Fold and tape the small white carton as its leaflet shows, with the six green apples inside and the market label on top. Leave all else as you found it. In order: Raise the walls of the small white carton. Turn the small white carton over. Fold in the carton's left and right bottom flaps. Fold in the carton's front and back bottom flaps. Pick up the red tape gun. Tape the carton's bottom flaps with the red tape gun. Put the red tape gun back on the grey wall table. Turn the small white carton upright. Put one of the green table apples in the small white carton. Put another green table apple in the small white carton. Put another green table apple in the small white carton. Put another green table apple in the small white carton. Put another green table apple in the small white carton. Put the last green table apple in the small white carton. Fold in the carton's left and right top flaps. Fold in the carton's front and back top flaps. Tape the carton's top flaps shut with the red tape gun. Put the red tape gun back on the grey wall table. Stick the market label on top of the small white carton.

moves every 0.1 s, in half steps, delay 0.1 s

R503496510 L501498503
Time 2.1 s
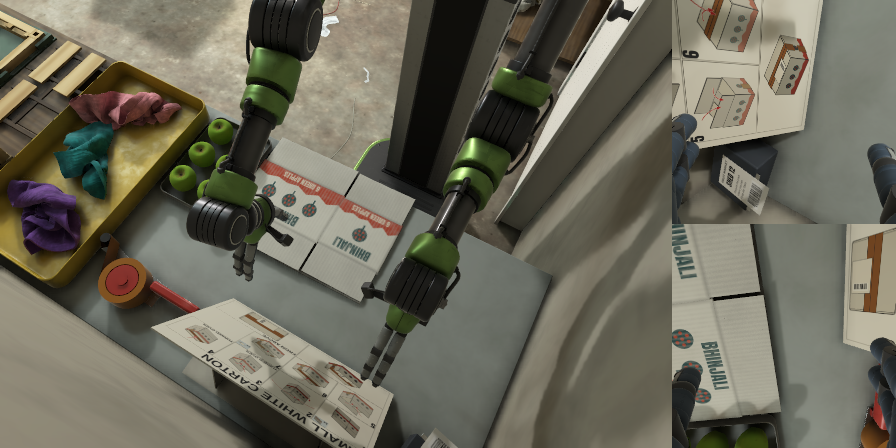C564 R459723351500600500450500413126t500425646i512574647m488574647e477637413 L520723298476588459544548576126t500575645i512426647m488426647e569667384

R496510505495492509500 L499502521499490502500
R484534496488480521500 L498510548495476507500
R472558490479464535500 L496518588496458511500
R460568486472450547500 L497522622497444514500
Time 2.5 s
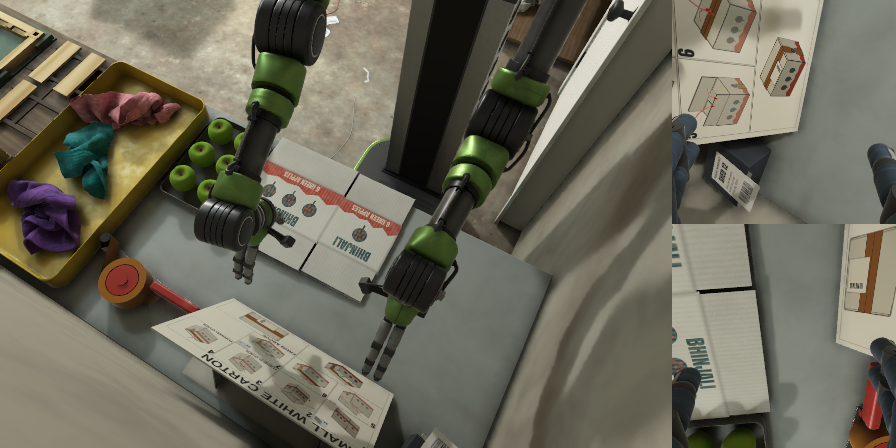C564 R457728349493600496457493410126t500425646i512574647m488574647e478641414 L520724303478587455536550579126t500575645i512426647m488426647e570670387

R458568487470442553500 L497524645503438516500
R455560488471436556500 L498522654508438513500
R457548491473434556500 L498522654512442513500
R459540496476430555500 L498522652516446510500
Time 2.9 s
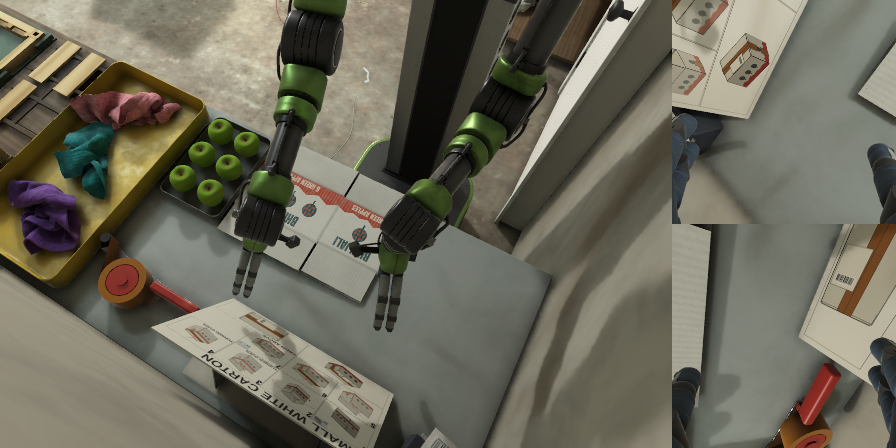C564 R448739346468591472497470405126t500425646i512574647m488574647e486659424 L519728328488586451500550587126t500575645i512426647m488426647e577683406

R463530504478428554500 L498524652519448507500
R467522509481428553500 L501522651519452505500
R474514518485426552500 L501522651521454506500
R479508524488426551500 L501522651524456504500
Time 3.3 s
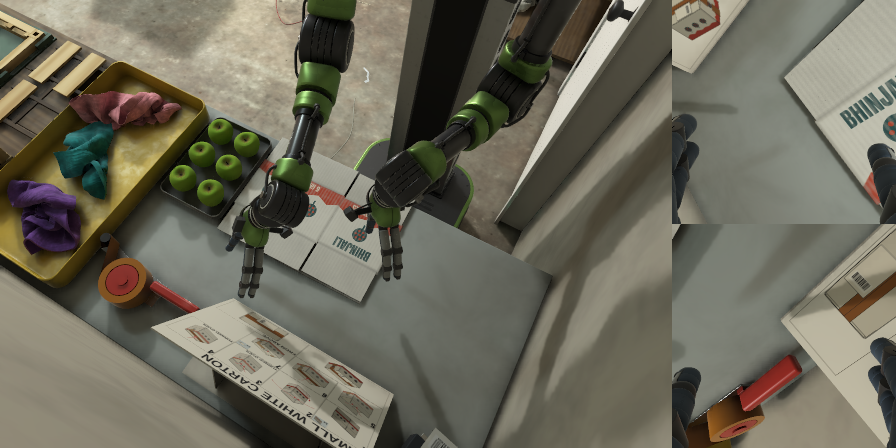C564 R441744346460574446547466419126t500425646i512574647m488574647e492675441 L520733355499591458470540587126t500575645i512426647m488426647e584689422

R487502531492424550500 L501522651524458504500
R493500536494424551500 L501522651525460502500
R504496542497424550500 L501522651526462503500
R513492545497426550500 L501522651526462505500
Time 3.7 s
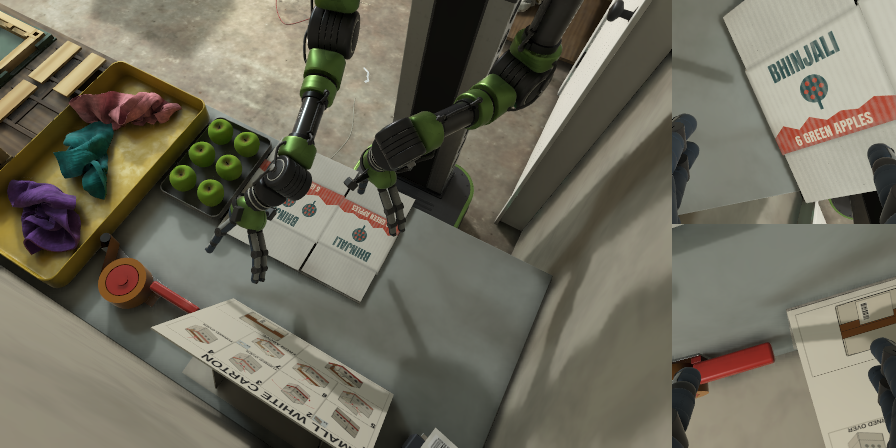C564 R439745350470560426586484452126t500425646i512574647m488574647e495685461 L520737382506596472448527581126t500575645i512426647m488426647e593691433

R521488548499426549500 L501522651525464507500
R529486551501426549500 L503522652524466509500
R536482553501426549500 L504518635523470508500
R541480557501426551500 L506514613520476509500
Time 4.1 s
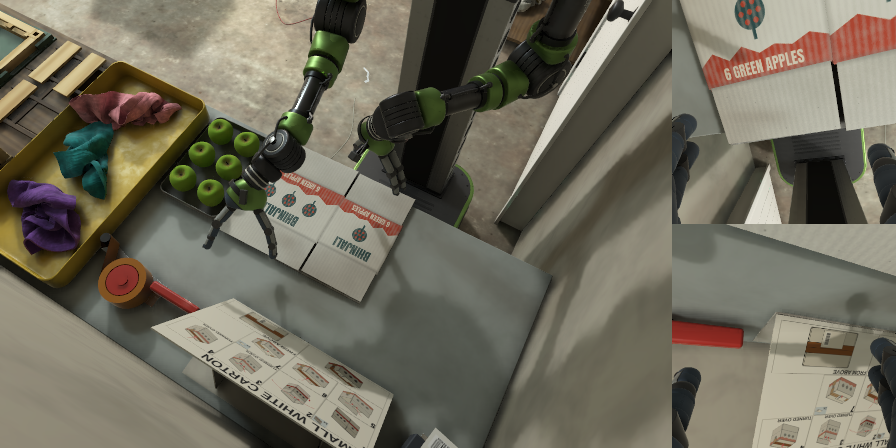C564 R443743358489555417599513495126t500425646i512574647m488574647e499690479 L520741409507599488430513570126t500575645i512426647m488426647e604692441

R542480555501432549500 L505508576514484507500
R541482553502440543500 L503504539
R537484550503448539500
R540484555505444540500
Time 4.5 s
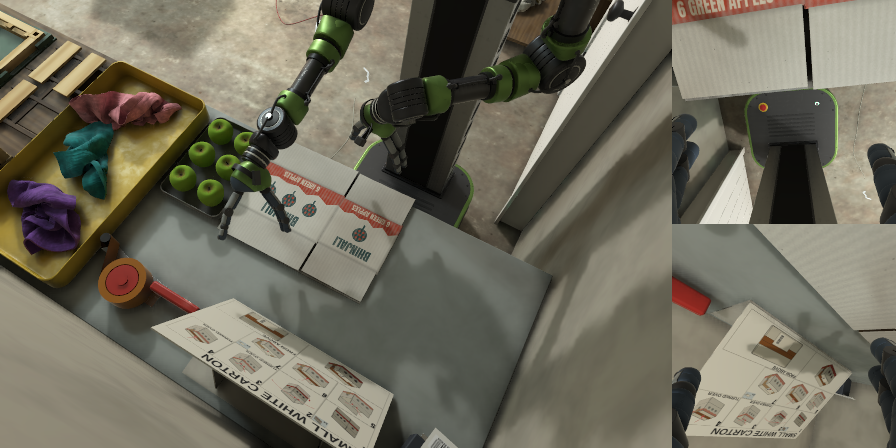C564 R451740368507556417585540534126t500425646i512574647m488574647e503692491 L521742422504600497424506564126t500575645i512426647m488426647e612691443

R543482562505438546500
R548484574507432551500
R547484583506430553500 L501500503500500500500
R542488590508430554500
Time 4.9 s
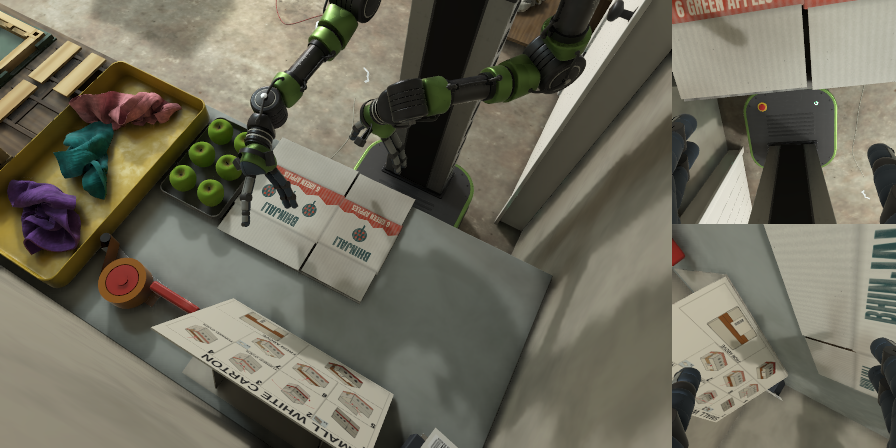C564 R459738379519564425552558563126t500425646i512574647m488574647e508692498 L521742422504600497424505564126t500575645i512426647m488426647e612691443

R536492596511430553500
R529498604515430552500
R521498612518430551500
R512500626521428548500
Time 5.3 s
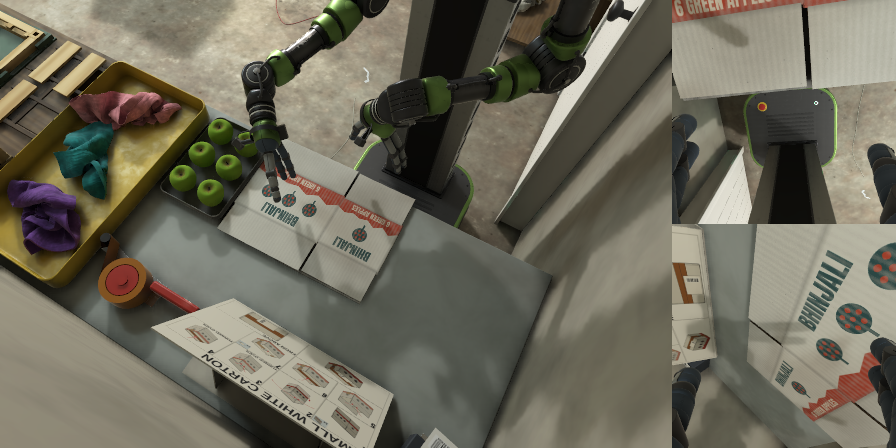C564 R465737397525576440500561579126t500425646i512574647m488574647e513691502 L521743422504600497424505564126t500575645i512426647m488426647e612691443

R506500636524428545500 L502498501
R498498646528430540500
R495494651532434535500
R491488637531444526500
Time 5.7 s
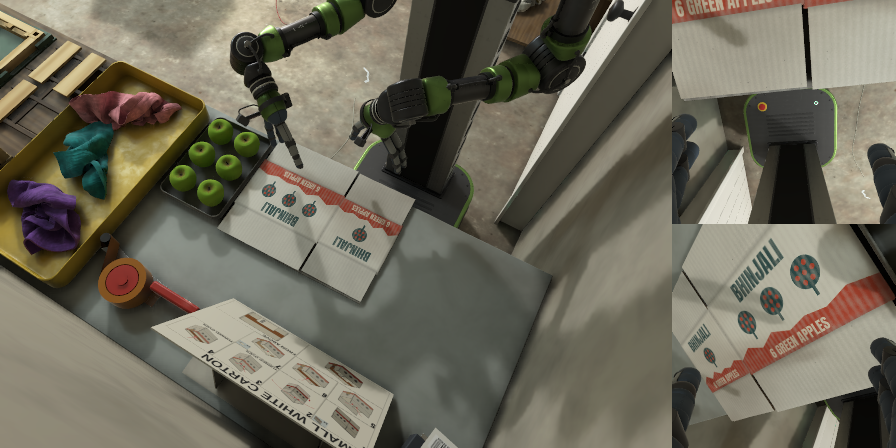C564 R466737422522590463451543576126t500425646i512574647m488574647e517691502 L521743422504600497424505564126t500575645i512426647m488426647e612691443

R494488612527458518500
R495490573518474509500
R500494536509486503500
hold
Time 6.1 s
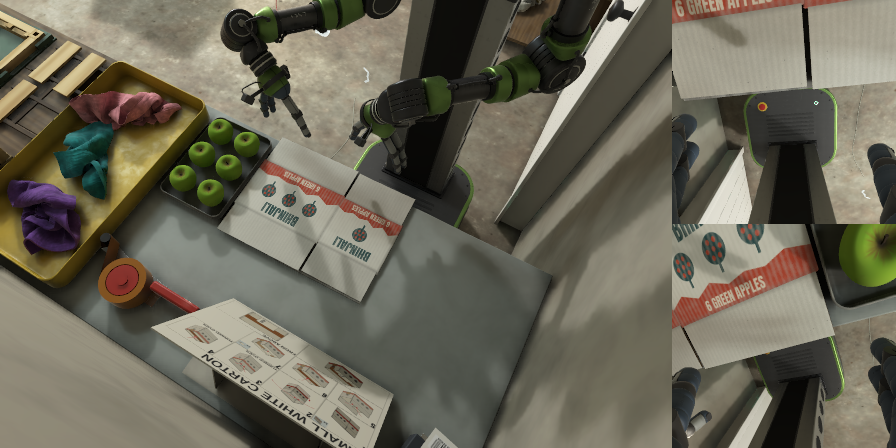C564 R465736441519596481430526567126t500425646i512574647m488574647e519690501 L521742422504600497424505564126t500575645i512426647m488426647e612691443

hold
hold
hold
hold
hold
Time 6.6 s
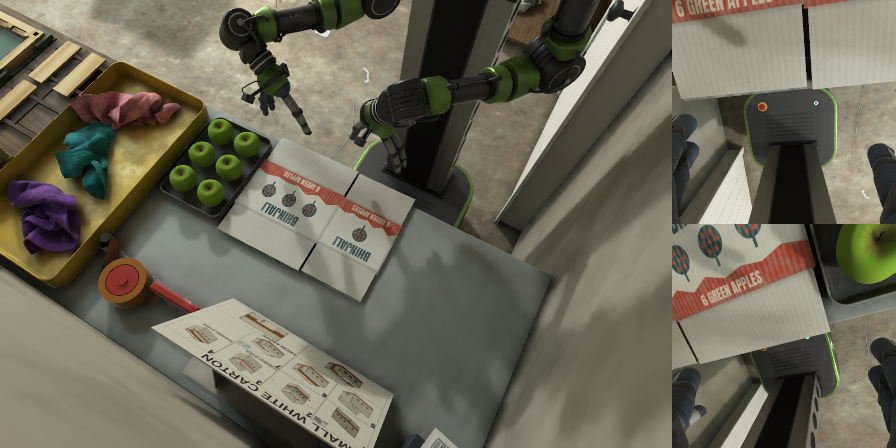C564 R465736441519597483429526566126t500425646i512574647m488574647e519690500 L521743422504600497424505564126t500575645i512426647m488426647e612691443

R502498501
L501498503
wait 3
L502500501 B502500502
B511498514
B525495532
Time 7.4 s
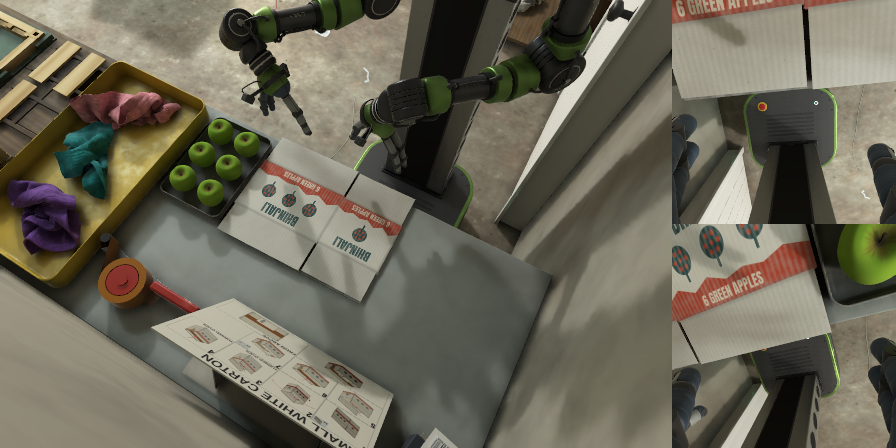C564 R465735440519597483429526565126t500425646i512574647m488574647e519690500 L521742422504600497423505564126t500575645i512426647m488426647e612691443

B538492547
B544491554
B543492553
B535493543
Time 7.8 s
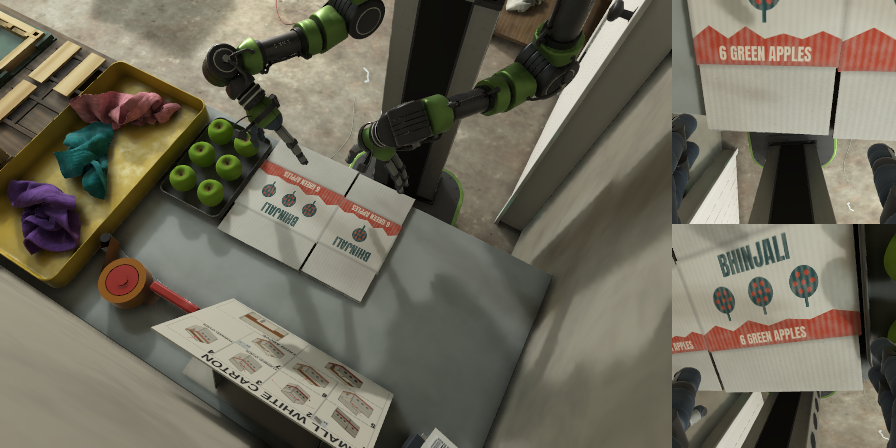C564 R461736413521597486420526554126t500425646i512574647m488574647e507690483 L519743403505600498415505552126t500575645i512426647m488426647e607691438

B521496526
hold
hold
hold
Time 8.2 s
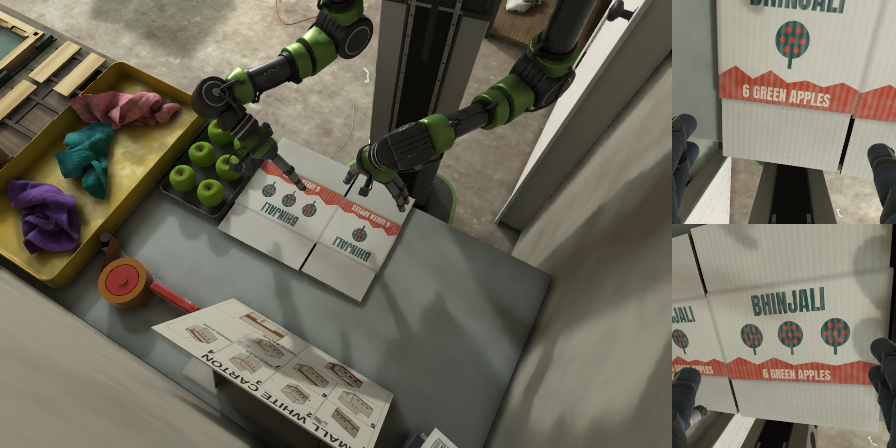C564 R461736400522597488417526549126t500425646i512574647m488574647e501690471 L519743394505600498412505546126t500575645i512426647m488426647e605691435

hold
hold
hold
hold
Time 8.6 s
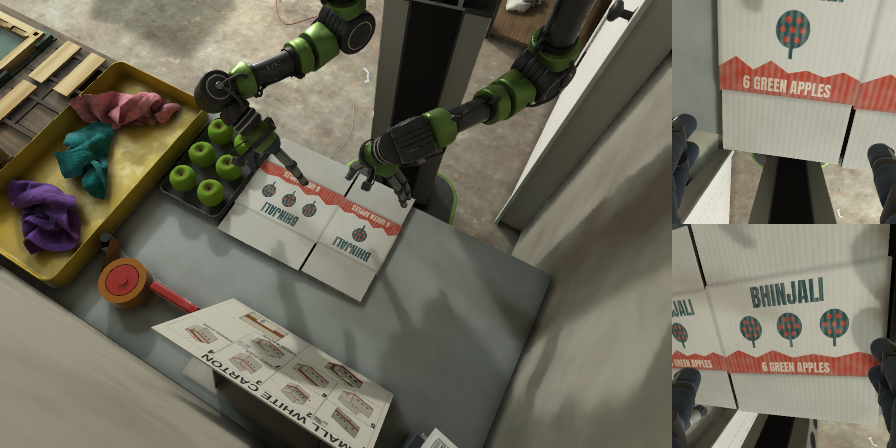C564 R461735402522597487417526549126t500425646i512574647m488574647e501690471 L520742395505600498412505546126t500575645i512426647m488426647e605691435

hold
hold
hold
hold
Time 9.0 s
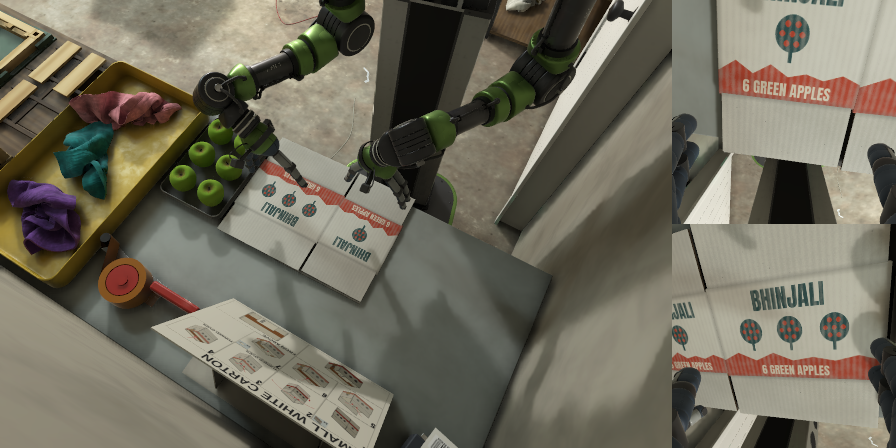C564 R461736401522597487417526549126t500425646i512574647m488574647e501690471 L520742395505600498412505546126t500575645i512426647m488426647e605691435

hold
R499514502500498500500 L499518502
R499528504 L497536503
R498540506500496500500 L497552508
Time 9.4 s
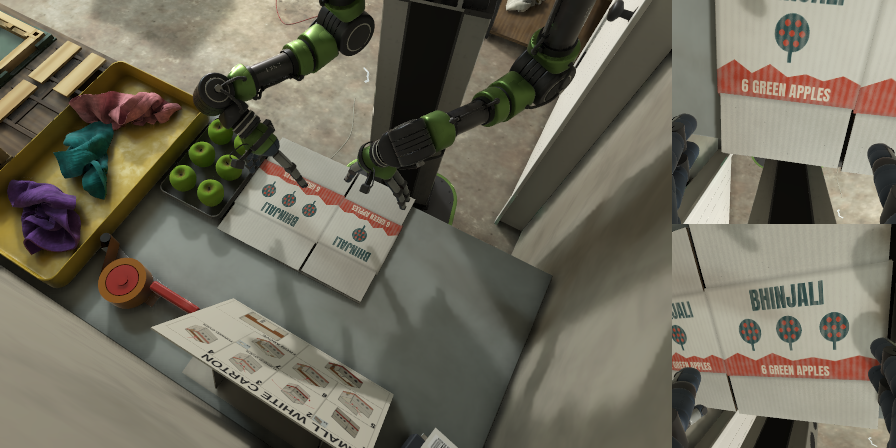C564 R461737401522597487417526549126t500425646i512574647m488574647e501690471 L519744395505600498412505546126t500575645i512426647m488426647e605691435

R496542505500496500500 L495558507500502500500
R496544505500496500500 L495560507
R496540505500496500500 L496558505
R499526504 L499550504
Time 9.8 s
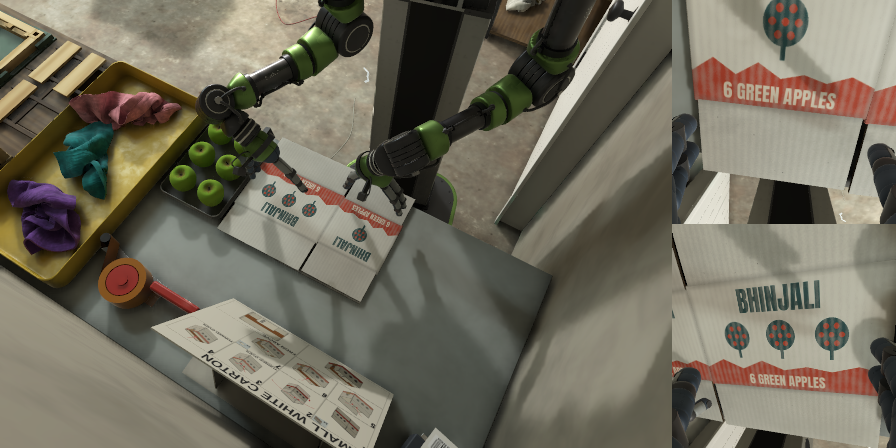C564 R460745402523597488416526547126t500425646i512574647m488574647e500691470 L518755396505600498412505547126t500575645i512426647m488426647e604691434

R501512503 L502540501
L512524496
L524514492498500499500
L532512488
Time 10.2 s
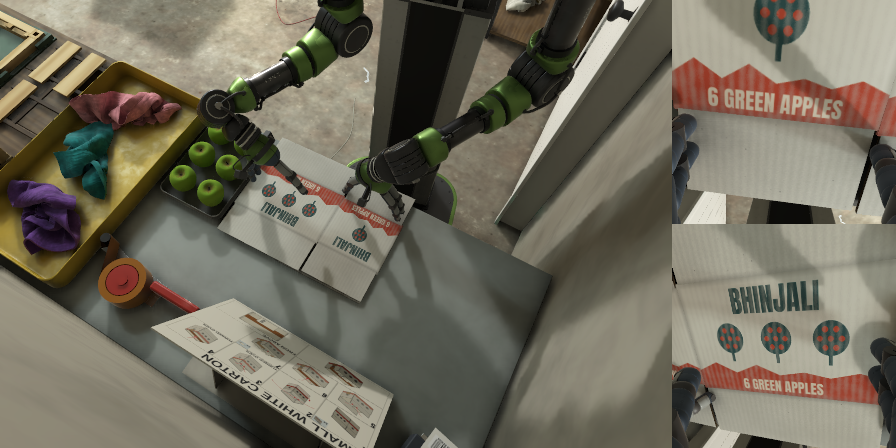C564 R460747402523597488415526546126t500425646i512574647m488574647e500691470 L519760395503600499412503548126t500578644i512426647m488426647e604691434

L535510485t500494503
L536506483t500491504
L538506484t500489505
L540506484t500487506
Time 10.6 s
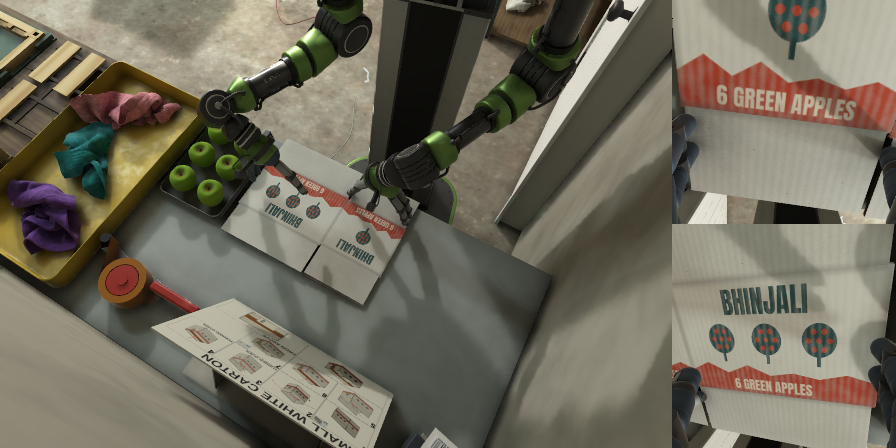C564 R460747403523597488415526546126t500425646i512574647m488574647e500691470 L523760393503600499412503547126t500583642i512426647m488426647e606691436

L537504486t500486506
L527496491t500485506
L520484492t500485506
L522472487
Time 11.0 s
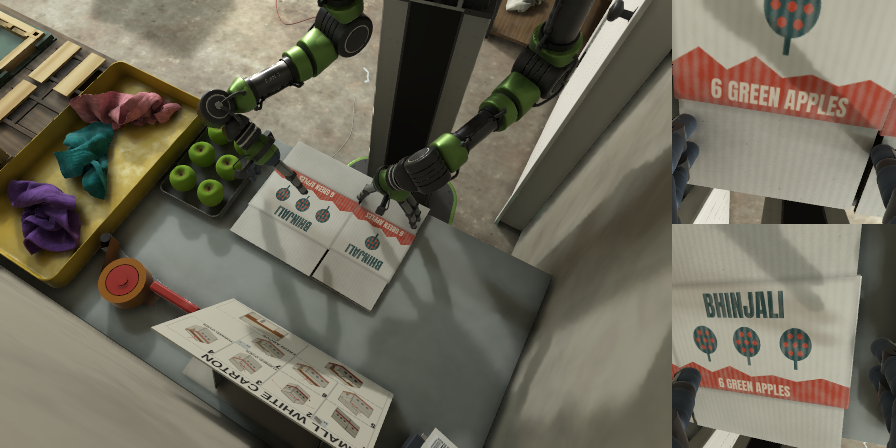C564 R460747403523597488415526546126t500425646i512574647m488574647e500691470 L528760390503600499412503547126t500575645i512426647m488426647e607690439

L531464473499500496500t500492503
L547470445503502497500t500501500
L561484418505502498500t500507497
L571498396504500499500t500508497
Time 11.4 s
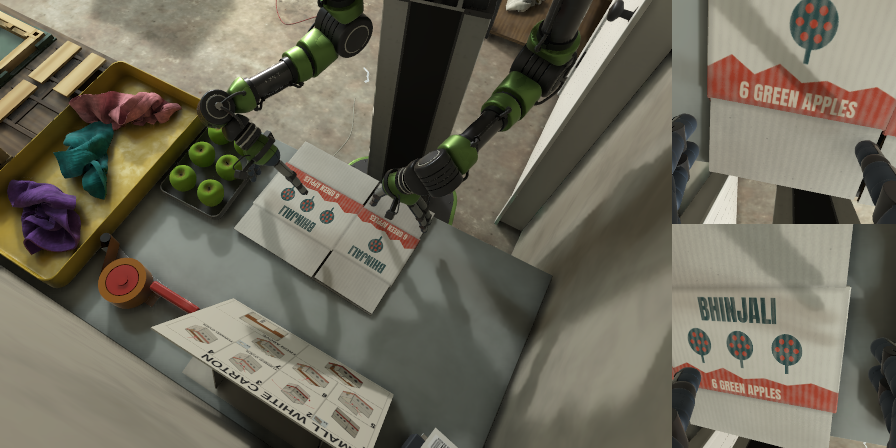C564 R460747402523597488415526546126t500425646i512574647m488574647e500691470 L533755386504600499412504548123t500566649i512426647m488426647e606690440

L577504385t500506498
L581506382t500503499
L582504385497500501500
L572504400496500501500
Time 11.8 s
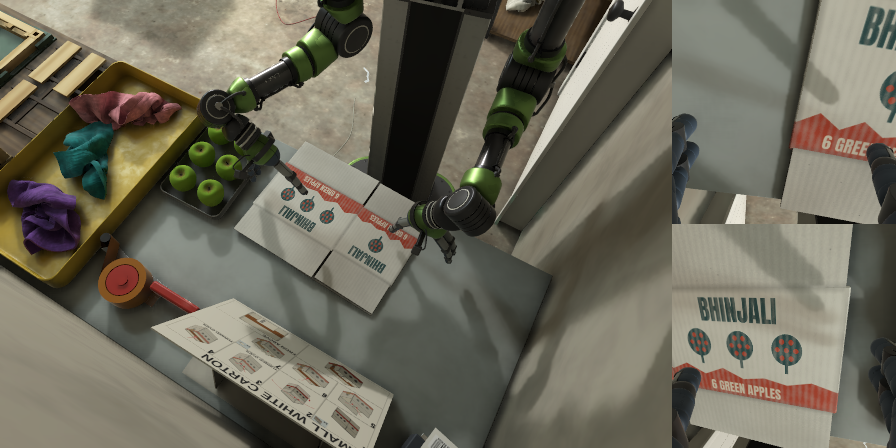C564 R460747402523597488415526546126t500425646i512574647m488574647e500691470 L548755363504600501412503548126t500575646i512426647m488426647e597691434

L557504423494500500500
L536502453
hold
hold
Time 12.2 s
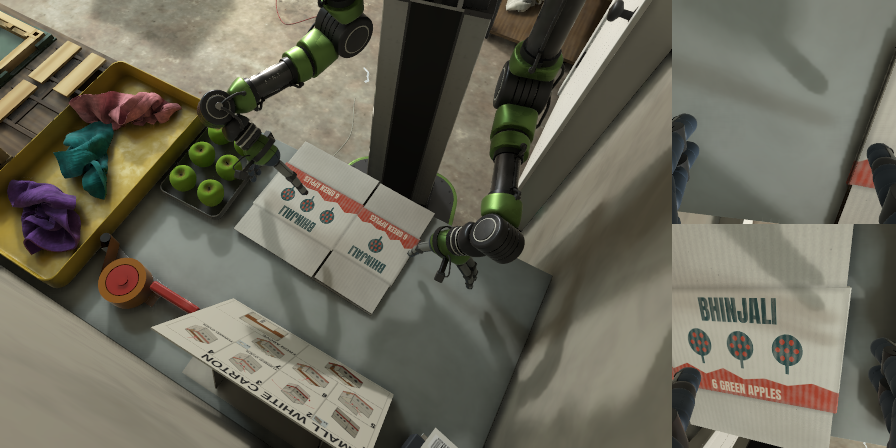C564 R460747402523597488415526546126t500425646i512574647m488574647e500691470 L557756350503600499412503548126t500575646i512426647m488426647e594692426

hold
hold
hold
R509514505499504502500 L498508493500504500500
R516530508499508502500 L495516483500508500500
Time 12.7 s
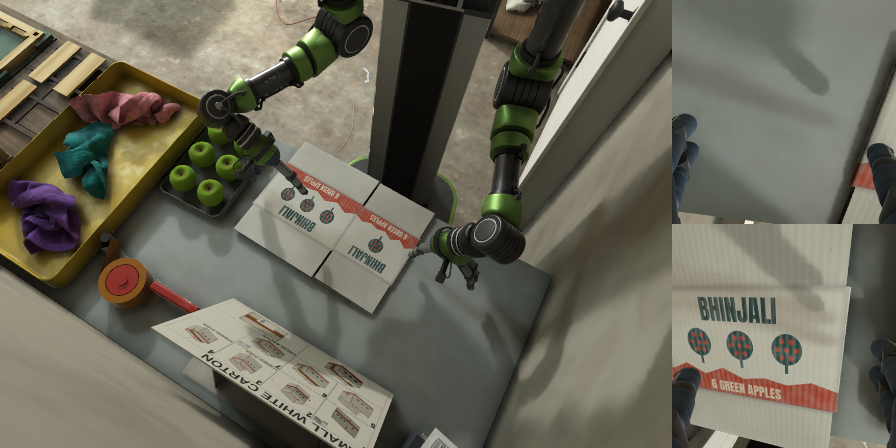C564 R460747402523597488415526546126t500425646i512574647m488574647e500691470 L557756350503600498412504548126t500575646i512426647m488426647e593692426

R524542511500512500500 L494522476500510500500
R524546511500512500500 L494524476500512500500
R518544509 L493524483
R509536503 L496522492
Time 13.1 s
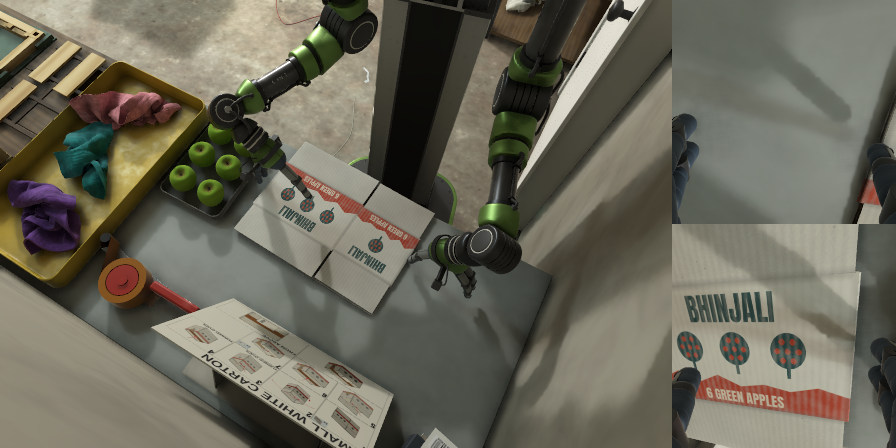C564 R463754404522597487418526551126t500425646i512574647m488574647e503690472 L556759346504600498415504552126t500575646i512426647m488426647e592691421

R511522498498502499500
R518508492 L499506502
R521498488
R521494488
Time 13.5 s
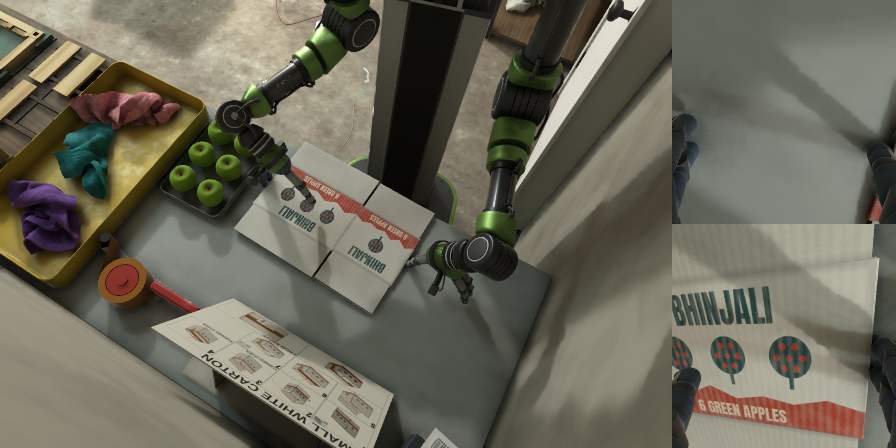C564 R465758403522597486419526552126t500425646i512575646m488575646e504690473 L556762345503600498416504554126t500575646i512426647m488426647e591691419

R515484493
R510474495i500496502 Lt500502499
R510464497m500495502
R510458495i500493503m500493503 Lt500504498
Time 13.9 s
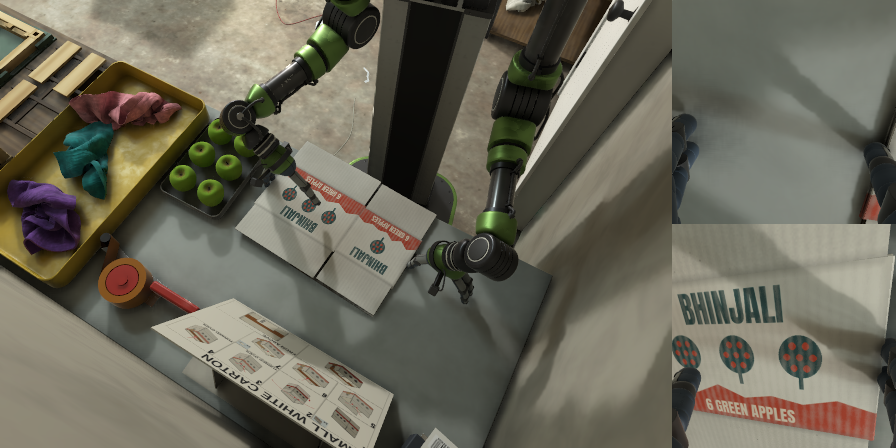C564 R468756402522597486419526553126t500425646i512579645m488579645e505689475 L555762345503600499416503554126t500572647i512426647m488426647e591691418

R513450494i500492503m500492503 Lt500505498
R518446492i500490504m500491504
R524440487i500489504m500489504 Lt500507497
R529436483i500487505m500488505 Lt500508497
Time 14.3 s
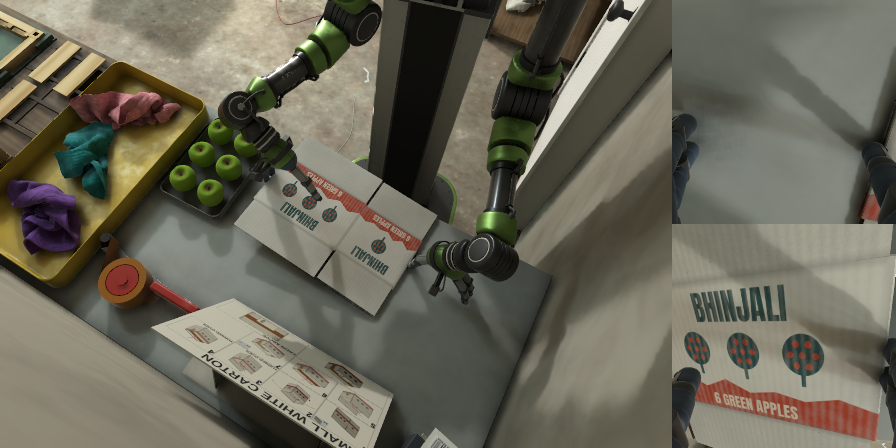C564 R469748401521597486419525553126t500425646i512580644m488580644e505689477 L556762345503600498416503554126t500571647i512426647m488426647e591691418

R538430477i500485506m500486506 Lt500510496
R548428473i500483507m500483507 Lt500512495
R562428465499498497500i500480508m500480508 Lt500515494
R572434458500498500500i500475509m500475509 Lt500518492
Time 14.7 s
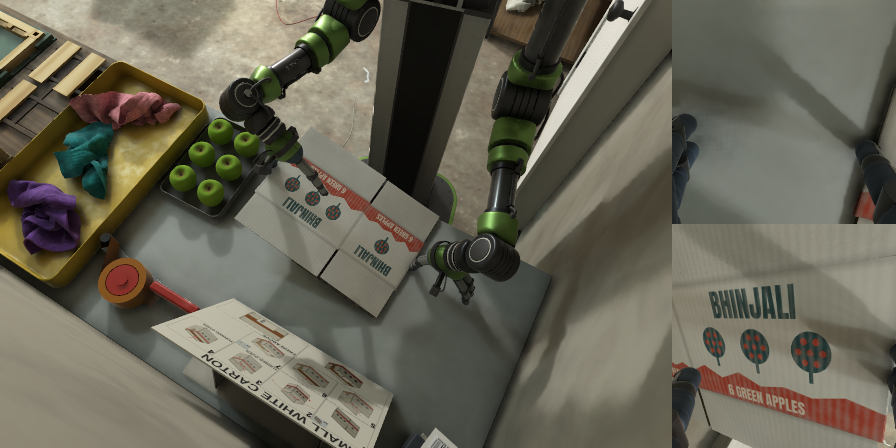C564 R474736397520597487419524553126t500425646i512585641m488585641e505688480 L556762344503600498416503554123t500566649i512426647m488426647e591691418

R584444449501500503500i500470511m500470511 Lt500522490
R592456444503500503500i500464514m500464514 Lt500527488
R598474440504498506500i500457516m500457516 Lt500533486
R598490440506498506500i500453517m500453517 L494508511500502500500t500539484
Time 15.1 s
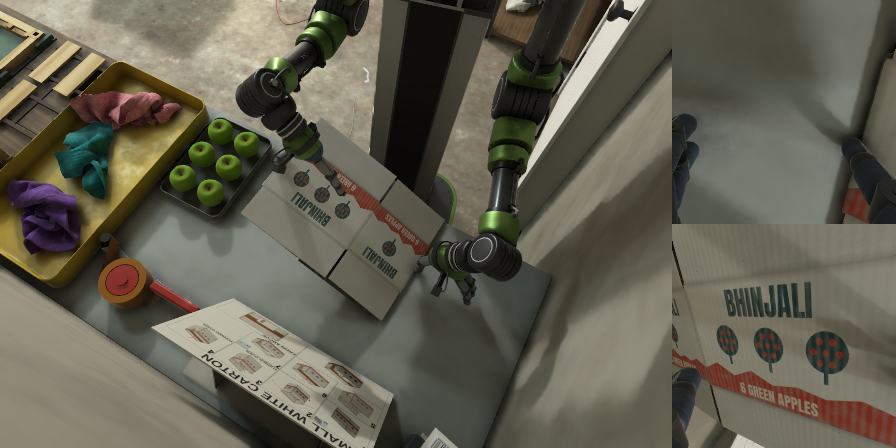C564 R485725391513599491417516554126t500425646i512593636m488593636e498689482 L556761344503600498416504554113t500556651i512426647m488426647e591691418

R580498450505500508500i500469507m500469507 L502476505494500506500t500527485
R560502464504500508500i500483503m500483503 L514444503485498512500t500517489
R544506478502500505500t500507503i500492501m500492501 L528404504475494521500t500510493
R535502485t500508504i500500501m500500501 L544374503469490527500t500504498
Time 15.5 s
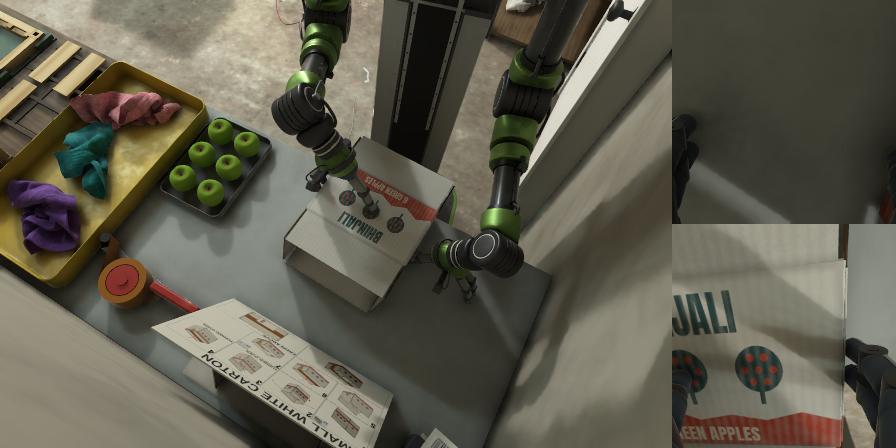C564 R500724381508600495416509554117t500419643i512553652m488553652e491690477 L557759344500600495416503554126t500589638i512426647m488426647e593692421

R531502486501500503500t500508504i500505500m500505500 L551356501464490534500t500500501
R529502483501500503500t500507503i500508499m500508499 L553350500464490536500t500498501
R531504479503500503500i500509498m500509498 L552350497462490535500t500499500
R534508476t500501500i500509497m500509497 L547354498463492531500t500492501i500504500m500504500
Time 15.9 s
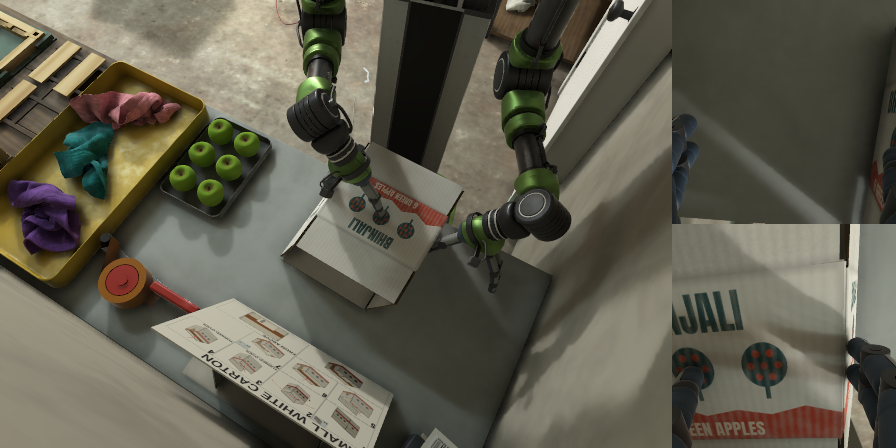C564 R505724378506600496416507554114t500428647i512559652m488559652e489691473 L565736344484595474412498548126t500583642i512426647m488426647e594691435

R539512476502500505500t500498499i500507497m500507497 L532376501465498519500t500485501i500512500m500512500
R543516475t500497499i500507497m500507497 L512406507468508506500t500483503i500512500m500512500
R549522471502500505500t500497499i500506498m500506498 L484440522470522489500t500484502i500511500m500511500
R554528468t500497499 L458462540471536479500t500487501i500511500m500511500
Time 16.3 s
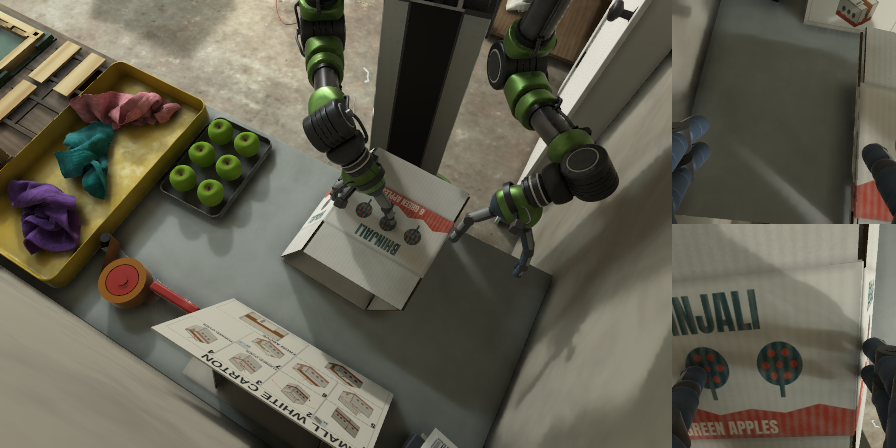C564 R512726373504600498416505554124t500428647i512570648m488570648e488691468 L571714343472584454412497548113t500567645i512437647m488437647e592691442

R555534466501500503500t500497499m500502499 L442482562473546475500t500488500i500511500m500511500
R551538470501500503500t500497499 L436492577474552478500t500489500i500511500m500511500
R535528481t500498499 L438500590476554483500t500489500i500511500m500511500
L440502595479554488500t500489500i500511500m500511500
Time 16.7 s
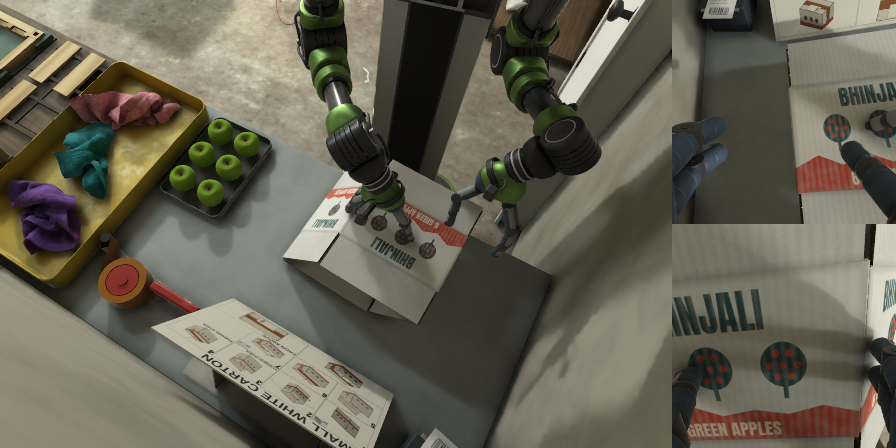C564 R521732367502600499416502554126t500425646i512574647m488573647e489692461 L562709352470580447428517567085t500552646i512450647m488450647e595689451

L443504599481556495500t500489500i500511500m500511500
L447504600481556500500t500489500i500512500m500512500
L450504599482556504500t500488500i500512500m500512500
Rm500499501 L453504600480556508500t500488500i500512500m500512500
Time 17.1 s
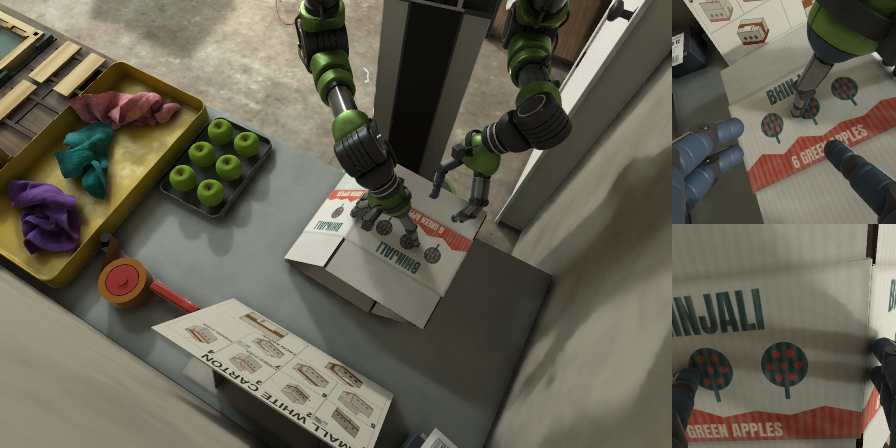C564 R523733366502600499416502554126t500424645i512575647m488575646e489692459 L551709369456574449455531584058t500538646i512463647m488463647e602684464

Ri500499500 L456504599477556511500t500496499i500503499m500503499
L458502598475554516500t500485496i500512497m500512497
L461502592472552520500t500497500i500502500m500502500
Rm500498501 L465502585469550521500t500488497i500510498m500510498
